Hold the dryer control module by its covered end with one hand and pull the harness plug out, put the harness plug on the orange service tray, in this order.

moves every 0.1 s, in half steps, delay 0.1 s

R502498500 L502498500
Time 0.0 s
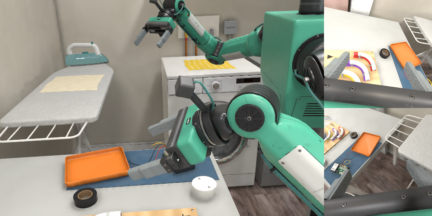C522 R484546533449560438424501564110e567572614 L489568369418547532525479595110e600600321

R502500500 L502500500
Re504496500 Le504496504
Re510490501 Le509492509
Re514486503 Le513490511
R504500500e516484503 Le517488513
Re518480501 Le519484515
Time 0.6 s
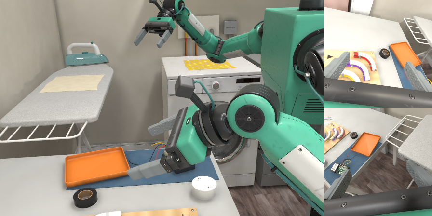C522 R484546533449560438423501564110e569569615 L489569369418547532525479595110e603598323

Re518478501 Le521480517
Re520476501 Le523480518
Re518476503 Le521478517
Re516476501 L504498500e519480515
R502498500e514478501 Le515480513
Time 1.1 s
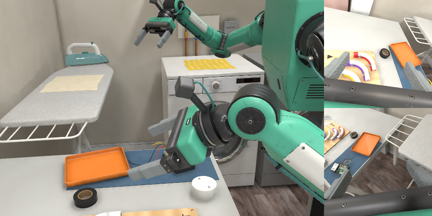C522 R484546533449560438424501564110e575562615 L489569369418547532525479595110e609593328

Re510482501 L502498500e511484511
Re508488501 L502496500e508486507
R502496500 Le504492504
hold
hold
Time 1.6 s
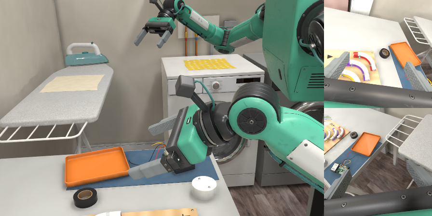C522 R484546533449560438424501564110e577559616 L489569369418547532525479595110e612590330

R507508480502504498471 L505504520498506500492
R515520459504506494460 L507510543494512500476
R520532439507510490460 L510516565492520497500
R523540425509514489460 L513520581490524497500
R526546418511514487469 L514524589490526497500
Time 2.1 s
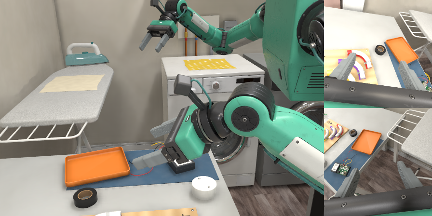C522 R487552523448565444428502569058e570562611 L490572380422550538535483592086e608589328

R528548416511514487500 L518528593490530497500e459484483
R530548416511516487500 L518528593488530497500e451482481
R530550416511516489500 L520528594488530495500
R528552418509514489500 L520530594488530495500
R527554420509514487500 L522532592488530497500
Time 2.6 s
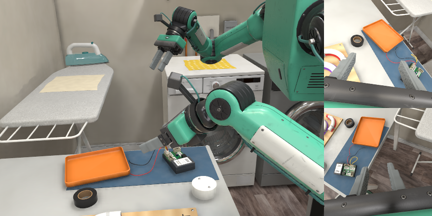C522 R494566500450576458439503579037e551571595 L494580406436558551558492581086e594586325

R527556422511514487500 L524532592488530497500
R527556422511514487500 L524534590490530495500
R527560424509514487500 L526538588490530495500
R527566426509514489500e463522423 L530540588488532497500
R525570432509512489500e464504439 L534544585488532497500
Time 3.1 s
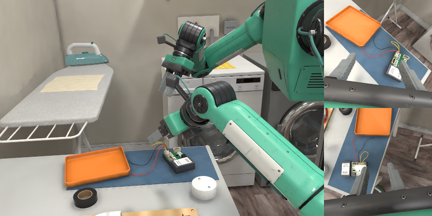C522 R500583478456585472451503587037e538580572 L500591430454566560578497563086e578593333

R524572439509512489500e463492449 L537550577488530495500
R521576449507512490500e475498456 L540552563488528495500
R517572459507510492500e480496467 L541550547490524497500
R514558471505506492500e488498477 L534540530494518498500
R509538485502504496500 L525528516496510498500
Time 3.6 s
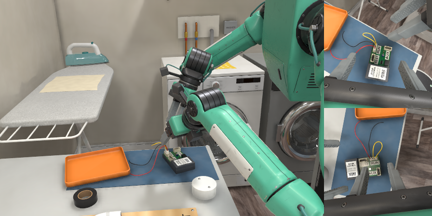C522 R505603463461591484461500592037e531579561 L509605447472573562591500541086e573599341

R506518494 L514514507
R502504498 L506502504
hold
R502498502
L502498500
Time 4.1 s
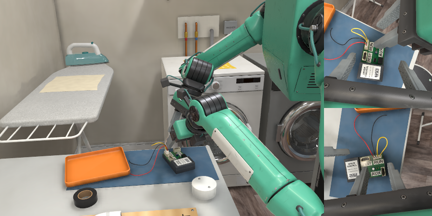C522 R506607461462591485462500592037e531580559 L512608448474574562592500539086e573599342

hold
R504496502
L504496500
hold
R502498502 L502498502
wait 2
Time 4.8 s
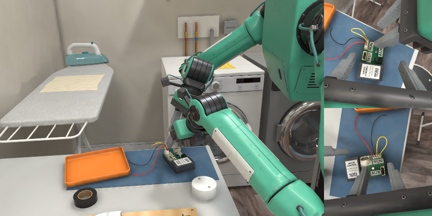C522 R506607462462591485462500592037e531580560 L512607448474574562592500539086e573599342

R494512498 L496516500
R485526491 L492534499
R479536487 L490550499
R479542489 L492558499
R484536493500498500500 L496550500
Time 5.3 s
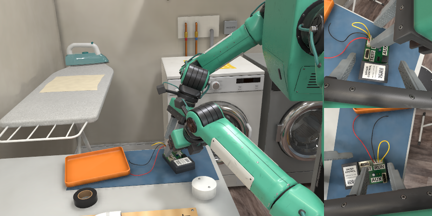C522 R502615459462591485462500592037e532582558 L509618448474574562592500539086e577600342

R490526495 L500536502
R492518497498500500500 L502526502
R494514500 L502518500
R498508500 L502508500
R502502500
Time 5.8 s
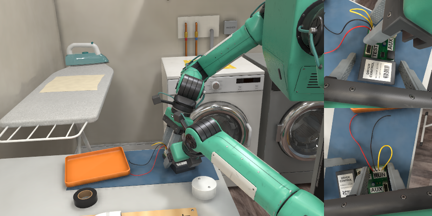C522 R499620458463591484461500592037e533584558 L509625448474574562592500539086e579601342

hold
L502498502500500502460
L502498502500500502460
L502498502500500500460
L502498500500498500490
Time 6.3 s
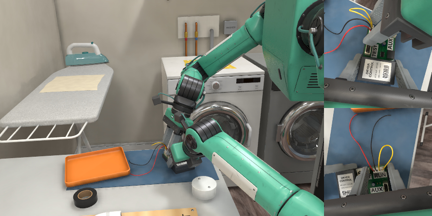C522 R499620458463591484461500592037e533584558 L509625448474574562592500539064e579601342

L502500500500500500490
L502506504500500500490
R502498502500500500463 L500514506
L500520506
L500526506
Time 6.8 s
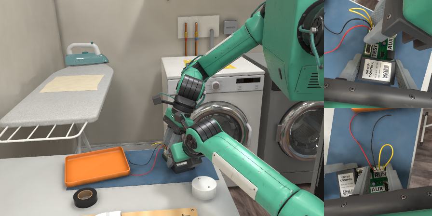C522 R499620458462591484461500592020e533584558 L509625448473574562592500539065e579601342

hold
hold
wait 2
R502494498
R502490498502500500500
R502484498504500502500
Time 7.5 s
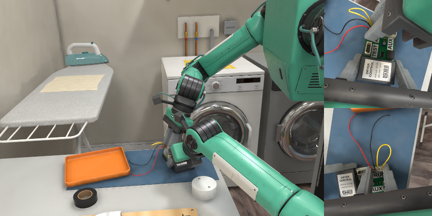C522 R499620458463592485462499592020e533584557 L509625448473574562592500539065e580601342

R502478496504500502500
R502472496502500502500
R502468496500498502500
R502464496
R502466498
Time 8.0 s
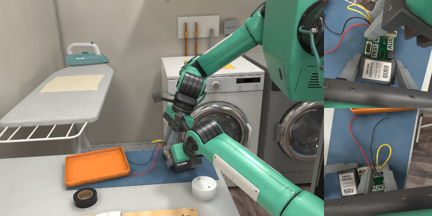C522 R499615458461591488461496592020e531582555 L509625449473573563592500539065e580601342

R500484500500500500500
hold
L502526502
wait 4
R500500500
hold
hold
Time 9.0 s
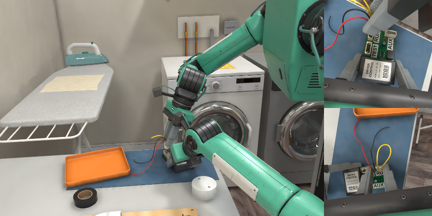C522 R499613458461591488461496592020e530581555 L509625449473573563592500539065e580601342

hold
R496478506 L502516500
R487454509 L502506500
R475432512 L502502500
R463424512 L502500498496500498510
R442432502498500500500 L502500500496500498505
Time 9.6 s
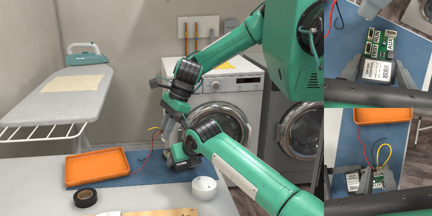C522 R495602460461591488461496592020e526575556 L509625449473573563592500539069e579601342

R420452493 L502498500498500500517
R407474486496500500500
R405492482 L502496500
R405508480496500500500 L504480496
R409522482 L507462492
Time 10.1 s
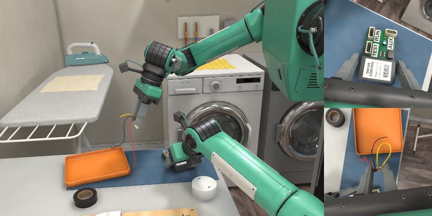C522 R471594456463592486461498592020e519567549 L509624448474574562592500539075e579601342

R429550485 L505448486
R455576491498500502500 L503438478
R478590497 L496432466
R496590502 L489434457
R504574502 L483440453
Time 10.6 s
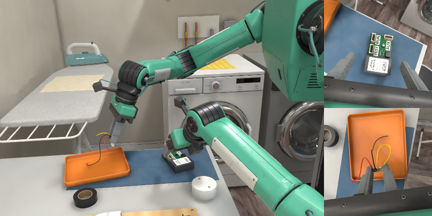C522 R457611453463592484461500592020e521572543 L509608441473574562592500539092e575593334

R504554502 L479448454
R502536500 L484462465
R504522500 L490474477
R504510502 L497486490
hold
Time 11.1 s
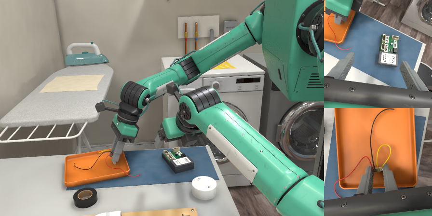C522 R457622453462591484461500592020e523576543 L504598431474574562592500539092e573585327

hold
hold
hold
hold
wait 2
R502502502500500500532
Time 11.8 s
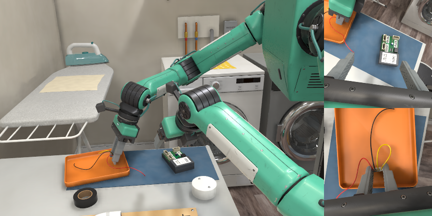C522 R457622453462591484461500592020e523576543 L504598431474574562592500539092e573585327

hold
hold
R502498502 L502498502
R502488502
R502470502
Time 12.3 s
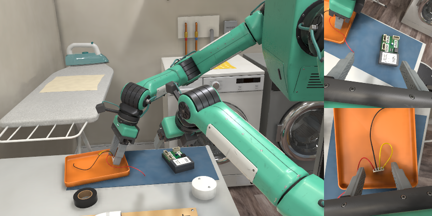C522 R457623453462591484461500592052e523576543 L504598431474574562592500539092e573585327

R504452502
R506436502
R514426507
R525422512
R533428516500500498519
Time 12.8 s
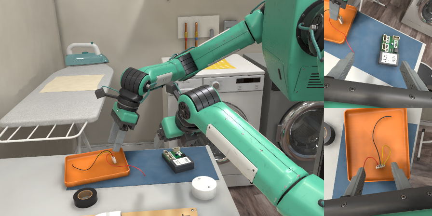C522 R459607454462591484461500592052e520570546 L504598431474574562592500539092e573585327

R537434517
R535450514500500500518
R525462512
R516478507
R508492505
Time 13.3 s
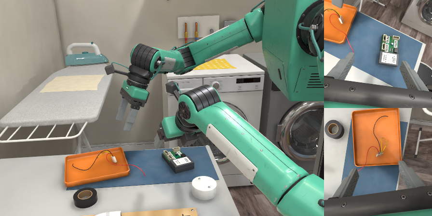C522 R467593457462591484461500592080e519566551 L504598431474574562592500539092e573585327

R504498502
hold
hold
hold
hold
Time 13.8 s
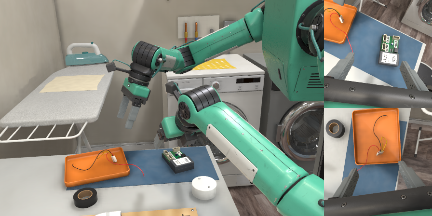C522 R467593457463591484461500592080e519566551 L504598431474574562592500539092e573585327

R504498502
hold
hold
hold
hold
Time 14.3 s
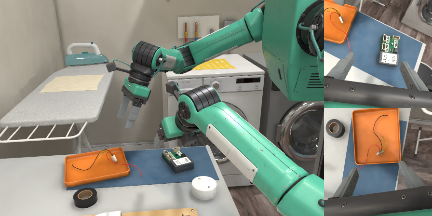C522 R467593457463591484461500592080e519566551 L504598431474574562592500539092e573585327

hold
hold
hold
hold
hold
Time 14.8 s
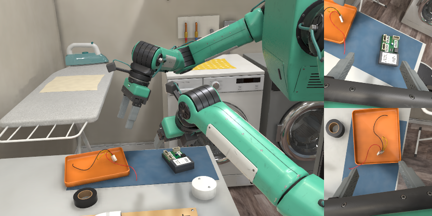C522 R467593457463591484461500592080e519566551 L504598431474574562592500539092e573585327

hold
hold
hold
hold
hold
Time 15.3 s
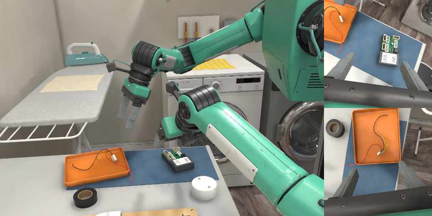C522 R467593457463591484461500592080e519566551 L504598431474574562592500539092e573585327

hold
hold
hold
hold
hold
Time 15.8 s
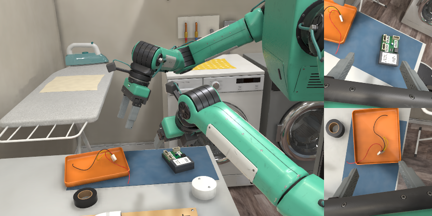C522 R467593457463591484461500592080e519566551 L504598431474574562592500539092e573585327

hold
hold
hold
hold
hold
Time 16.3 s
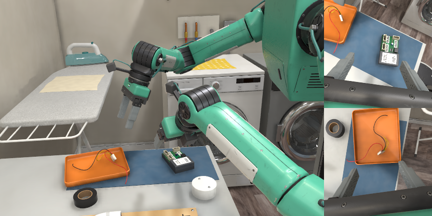C522 R467593457463591484461500592080e519566551 L504598431474574562592500539092e573585327

hold
hold
hold
hold
hold
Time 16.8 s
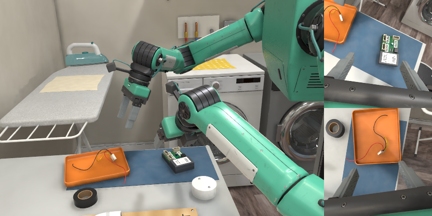C522 R467593457463591484461500592080e519566551 L504598431474574562592500539092e573585327

hold
hold
hold
hold
hold
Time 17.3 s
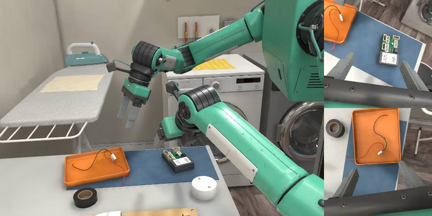C522 R467593457463591484461500592080e519566551 L504598431474574562592500539092e573585327

hold
hold
hold
hold
hold
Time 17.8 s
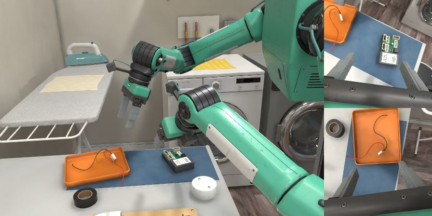C522 R467593457463591484461500592080e519566551 L504598431474574562592500539092e573585327

hold
hold
hold
hold
hold
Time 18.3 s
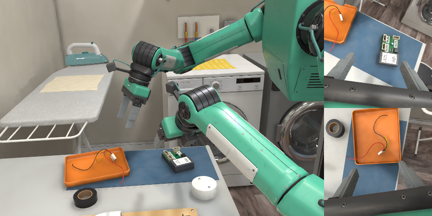C522 R467593457463591484461500592080e519566551 L504598431474574562592500539092e573585327

hold
hold
hold
hold
hold
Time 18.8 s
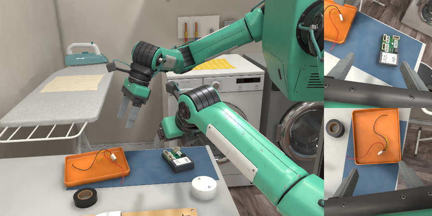C522 R467593457463591484461500592080e519566551 L504598431474574562592500539092e573585327

done
